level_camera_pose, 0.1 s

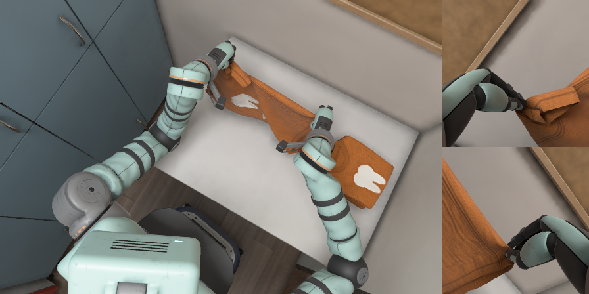R 259 900 293, 18 94 30, 37 -35 86, 0, tips 14 35 103, 17 47 105, 3 45 104. L 20 836 427, 17 94 30, -53 34 -78, 0, tips 11 -39 105, 18 -38 104, 2 -44 106. Base. Camera 1146, 0 97 23, 100 0 0
R565725323518594530537465586000t500500500i500500500m500500500 L505709357517594530447534422000t500500500i500500500m500500500 B500500500

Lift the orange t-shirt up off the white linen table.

R567719327520592534536461585000t503526485i500480490m501491495 L507703361519592534448539424000t507466481i497519489m502514492
